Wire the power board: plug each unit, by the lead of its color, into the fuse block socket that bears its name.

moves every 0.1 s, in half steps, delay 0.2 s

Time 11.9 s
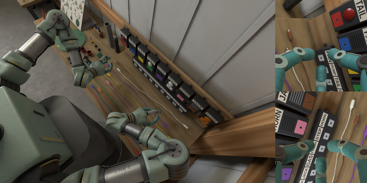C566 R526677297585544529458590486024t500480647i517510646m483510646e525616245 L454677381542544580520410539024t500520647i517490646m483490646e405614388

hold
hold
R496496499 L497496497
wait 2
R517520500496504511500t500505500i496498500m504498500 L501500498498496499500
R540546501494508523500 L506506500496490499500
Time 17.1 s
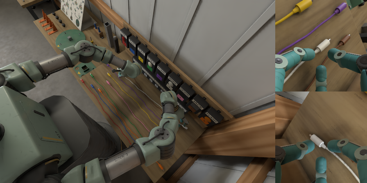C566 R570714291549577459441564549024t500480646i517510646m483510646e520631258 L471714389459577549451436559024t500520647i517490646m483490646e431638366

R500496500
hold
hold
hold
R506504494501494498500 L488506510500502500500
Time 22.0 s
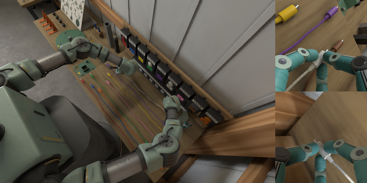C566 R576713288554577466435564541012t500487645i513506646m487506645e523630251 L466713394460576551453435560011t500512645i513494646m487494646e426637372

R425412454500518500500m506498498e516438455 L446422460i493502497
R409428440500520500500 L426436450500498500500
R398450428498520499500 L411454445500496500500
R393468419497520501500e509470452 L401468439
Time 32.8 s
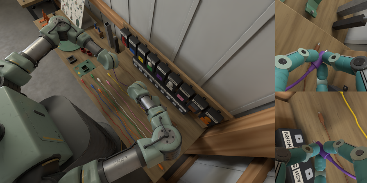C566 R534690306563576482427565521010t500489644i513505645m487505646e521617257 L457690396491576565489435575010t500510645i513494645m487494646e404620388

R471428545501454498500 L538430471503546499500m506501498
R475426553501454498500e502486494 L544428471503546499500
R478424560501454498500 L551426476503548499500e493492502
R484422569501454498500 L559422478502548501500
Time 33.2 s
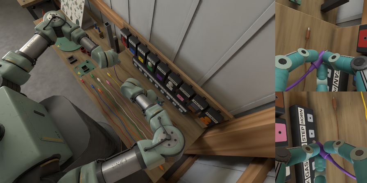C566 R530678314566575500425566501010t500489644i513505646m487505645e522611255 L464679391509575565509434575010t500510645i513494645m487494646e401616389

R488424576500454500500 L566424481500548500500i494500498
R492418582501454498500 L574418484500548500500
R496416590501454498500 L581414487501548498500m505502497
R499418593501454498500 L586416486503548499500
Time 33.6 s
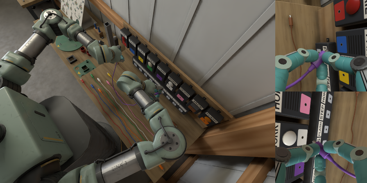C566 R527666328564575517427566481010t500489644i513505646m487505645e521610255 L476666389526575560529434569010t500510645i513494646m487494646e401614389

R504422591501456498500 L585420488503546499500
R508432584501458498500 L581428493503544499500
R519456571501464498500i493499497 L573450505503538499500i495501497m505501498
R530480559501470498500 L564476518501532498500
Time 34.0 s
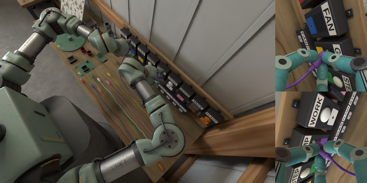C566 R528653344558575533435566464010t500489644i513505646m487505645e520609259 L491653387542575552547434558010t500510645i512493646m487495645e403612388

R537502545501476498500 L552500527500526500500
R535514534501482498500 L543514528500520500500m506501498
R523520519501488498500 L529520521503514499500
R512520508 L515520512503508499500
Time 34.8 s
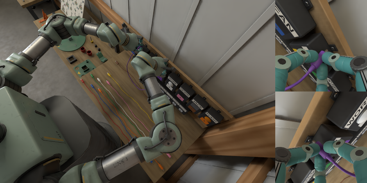C566 R535656355552574543443567452010t500489644i513505646m487505645e520617261 L503655392551574543557433547010t500510645i512493645m487494646e406619387

hold
hold
Li495501498
Lm506500497
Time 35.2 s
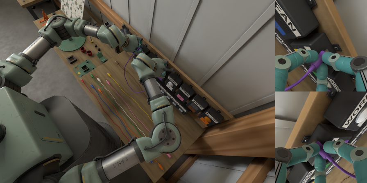C566 R535657355552574543443567453010t500489645i513505646m487505645e520618261 L503656392551574543557433547010t500510645i512494645m487494646e406620387

hold
hold
hold
Ri493500497
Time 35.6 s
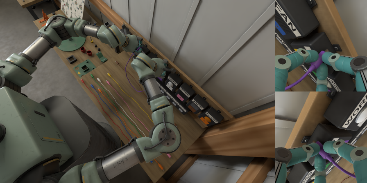C566 R535657355552574543443567453010t500489645i513505646m487505645e520618261 L503656392551574543557433547010t500510645i513494645m487494645e406620387

Lm506500498
hold
hold
hold
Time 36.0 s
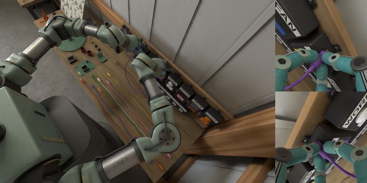C566 R535657355552574543443567452010t500489645i513506645m487505645e520618261 L503656392551574543557433547010t500510645i513494645m487494645e406620387

hold
Rm507500498
hold
Rt500500499
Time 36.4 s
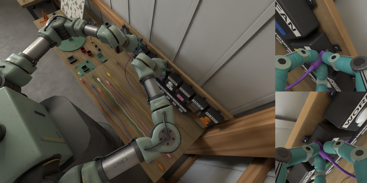C566 R535657355552574543443567452010t500489645i513506645m487505645e520618261 L503656392551574543557433547010t500510645i513494645m487494645e406620387

hold
hold
hold
hold
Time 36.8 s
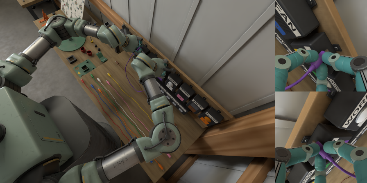C566 R535657355552574543443567452010t500489644i513506645m487506646e520618261 L503656392551574543557433547010t500510645i513494645m487494645e406620387

R498500495510500491500i497500499m503500499 L497502497508498490500i497500499m503500499
R496504494517498481500i499500500m501500500 L496504494516496478500i499500500m501500500
R492508493525498471500t500498500i501501500m499501500 L494508494523496470500t500502500i501499500m499499500
R492510493527500467500 L494510494526496469500i501499500m499499500
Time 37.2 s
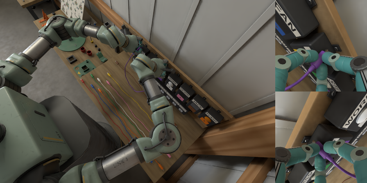C566 R535657355555570546446571455011t500489644i513506646m487506646e520619259 L503657392554570546553429545010t500510645i513494645m486494645e405621388

R494512494527500467500 L496512494529496468500
R495512496525500471500 L498514495528496470500
R497510497518500479500 L498510495519496477500
Rt500501500
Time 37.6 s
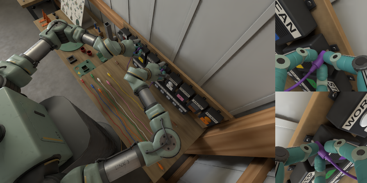C566 R534658354566551555461586467014t500487644i514506646m486506646e521627256 L502658392564551557538414534014t500513645i514493645m485493645e402629389

Lt500497499m501501500
hold
Rt500503499 Lt500496499
Rt500497502i498500501m503501501 Lt500502501i498500501m502499501
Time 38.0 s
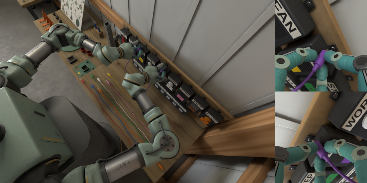C566 R534659354568545557465589471015t500486645i514506646m486506646e521629256 L502658392566545560533411531014t500514645i514493645m486494645e401632389

Ri497500501m504500501 Lm503500501
Rt500497501 Li497501501
R500500500500500500500t500506498i494498497m506498497 Lt500499500i499500500m500499500
R502500501t500518491i479490486m521490486 Lt500488494i486508491m513506492
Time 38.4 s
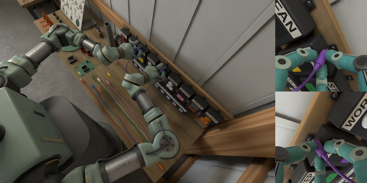C566 R534659354568545557465589471015t500483647i513506647m487506647e521629256 L502658391566545560533411531014t500516646i513493647m488494646e401632389

Rt500527483i468483473m532483472 Lt500477486i474515479m526514480
Rt500527481i466482470m534482469 Lt500470480i467519470m533518470
Rt500526482i467483471m533483470 Li468518472m532517472
Rm533484472 Lt500473482i469518473
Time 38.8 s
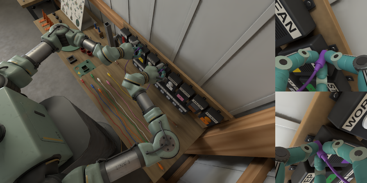C566 R534659354568545557465589471009t500487645i511504645m489504645e521629256 L503658392566545560533411531009t500514645i511494645m490496644e401632389

R499496497t500525484 L497496497m531517473
R497494497 L497494497
R494488494 L488486492
R489482490 L477482481
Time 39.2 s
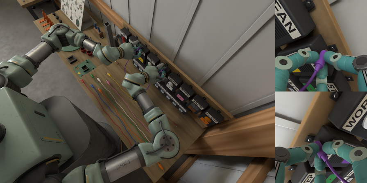C566 R534659354568545557465589471008t500488644i511505645m489504645e521629255 L502658392566545560533411531008t500513645i510494644m490496644e401632389

R480482484 L455484460
R472486477 L437498444503502499500
R460494469501500498500 L429528432
R452500462 L431558433503502499500
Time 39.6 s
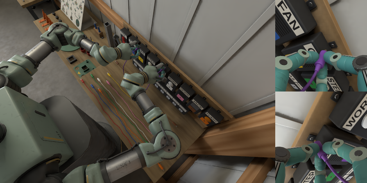C566 R532657352568545557465589471008t500488644i511505645m489504645e522628255 L497657387566545560533411531008t500513645i510494644m490496644e399632390

R450514463503500497500t500524484i466484471m533484471 L440582436503502499500
R454528469 L447596441503502499500
R461548478503500497500 L455604448501502496500
R469560485 L465608456501502496500i470520473
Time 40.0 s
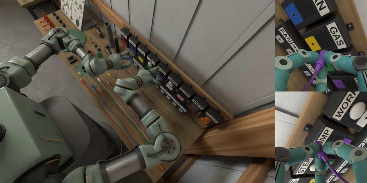C566 R524658346569544558467590472008t500488644i511505645m489505645e522631253 L486669376567544560533410529008t500513645i510494644m490496644e396642389

R476564491 L478612471
R482562496501502498500 L494616487503502499500e494552481
R490554499 L509618503503502499500
R499550504501500498500 L522616516503504499500
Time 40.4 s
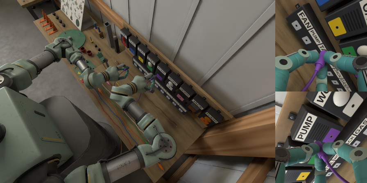C566 R520669345569542558467591473008t500488644i511505645m489505645e520639254 L482688371569542559532409528008t500513645i511494644m490496644e393655385

R506542506 L530600523
R511540510 L535582527
R517536512503500499500i466485471m534485471 L541558534
R518534515 L546544538
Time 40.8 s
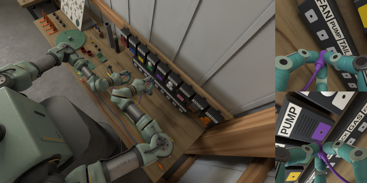C566 R521677346570542558468591473008t500488644i511505645m489505645e519644254 L487706374570541559531409526008t500513645i511494644m490496644e394660382

R516528514 L546530538e535490491
R513522511 L541520534e532488492
L527510520e525490494
R502504501
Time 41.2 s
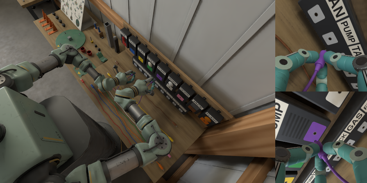C566 R524683349570541559468591474008t500489644i511506645m489505645e518646255 L494713381570541559532409526008t500513645i511494644m490496644e399659381

hold
L498496499501500498500
hold
hold
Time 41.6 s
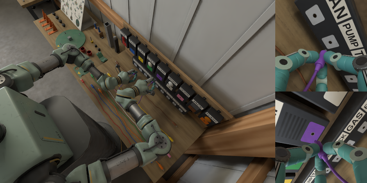C566 R524684349570541559468591474008t500489644i511506645m489505645e518646255 L496713382570541559532409526008t500513645i511494644m490496644e400659380

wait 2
L499496497
R499496496t500523485i465485470m535485470
hold
L501498496
Rt500522485m534486471
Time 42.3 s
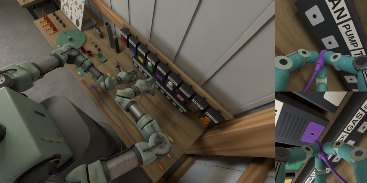C566 R524684349570541559468591474008t500489644i511506645m489505645e518646255 L496713382570541559531409526008t500513645i511494644m490496644e400659380

R498498499
hold
Rt500522486i465485471m535485470
R504496501497500501500 L503496503
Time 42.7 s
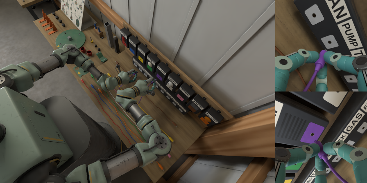C566 R524684349570541559468591474008t500489644i511506645m489506645e518646255 L496713382570541559531409526008t500513645i511494644m490496644e401659380

R510496508494502504500 L514496514503500497500
R517492512493502508500 L523496519504500495500
R517494517492502510500e503468516 L525498520504500495500
R518494515495500509500e501474515 L519498517503500497500
R516494514 L516498514
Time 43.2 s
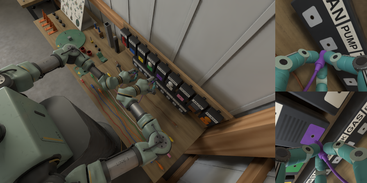C566 R526684350569544557467590472008t500489644i511506645m489506645e518645256 L498713384571539559530408525008t500513645i511494644m490496644e402659380

R517496512 L515496512t500473482i470520473m530518473
R517496510 L515496512
R519498513t500520487m535486471 L516496514
R522500514 L519498517
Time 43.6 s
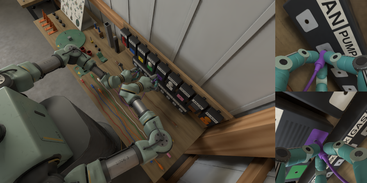C566 R529683353568548556463588470008t500490643i511507645m489506645e518641257 L502713386571537560529407524008t500513645i511494644m490496644e404659379

R522500514 L519498519
hold
L512498513
R514500507t500521485i468480471m532480471 Lt500474483i468518472m531517472
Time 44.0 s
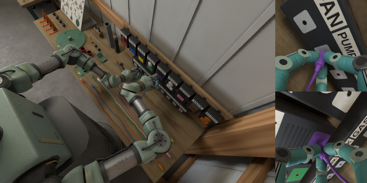C566 R530683354567548556463588470008t500491643i511508645m490507645e518640258 L503713388571538559529407524008t500512644i511494644m490495644e405658378

hold
hold
hold
hold
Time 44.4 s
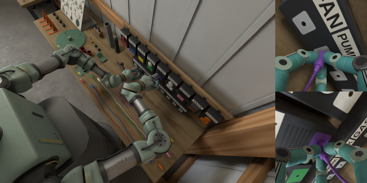C566 R530683354567548556463588470007t500491642i511507645m489507645e518640258 L503713388571537559529407524008t500512644i510493644m491494644e405658378

hold
R506498502 L505498504
R499498497t500516490i474485480m526485480 L498496499t500481488i475516481m525515481
R497498497t500506497i490494495m510494495 L497496497t500493497i490506495m509506495
Rt500499500i500501500m500501500 Lt500501500i500499500m500499500
Rt500499500i501501500m499501500 L498496499t500502500i501499500m499499500
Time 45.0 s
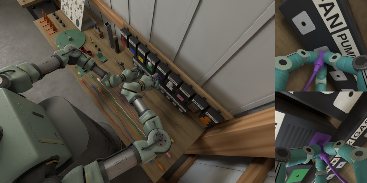C566 R530683354567548556463588470008t500491643i511507645m489506645e518641258 L503713388571537560529407524008t500512644i511493644m490494644e405658379

Rt500498500i502502500m498502500 Lt500503500i502499500m498499500
Rt500497500i503502500m497502500 Lt500504500i503499500m497498500
Rt500491502i505503500m494504500 Lt500507501i506497501m493496501
Rt500488503i505503501m494503501 Lm493496501
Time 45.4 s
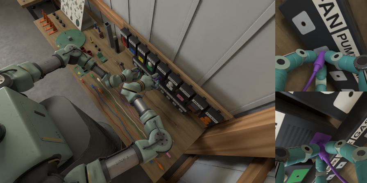C566 R530683354568548556463588470013t500488643i514508646m487508645e518641258 L503713388571537560529407524014t500515645i513491645m488493645e404658379

Rt500491503 Lt500506502i504498501m495497501
Rt500496502 Lt500506502i503499501
R498494495 L495496496t500506503m499499501
R484484486t500497501i501500500 L481488483t500506502
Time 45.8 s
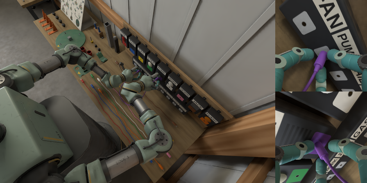C566 R530683354568548556463588470028t500479645i519511646m481511646e518641258 L503713388571537560529407524026t500520645i518489646m481489646e404658379

R467474473t500497501 L463476468m499500501
R452466462497500501500t500499500 L448462456497500503500t500501500e472492518
R442460454494500504500t500501500 L437448450494500506500t500498500e469484523
R433454444489502513500 L431430443489500513500t500497499e469470527
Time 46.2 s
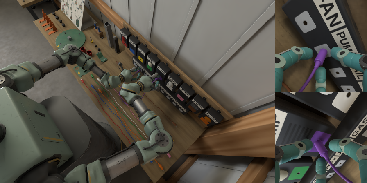C566 R527681351568548556463588470030t500476647i520511646m481511646e519640256 L499711384571538560529407524032t500526647i520488647m480488647e401659380

R427452436485504518500 L427418442485498518500e472466526
R438460429486510521500e509462499 L428420451483490517500e480472520
R457474430487516519500 L433436468484482515500
R487494430492528516500 L442460490486470510500
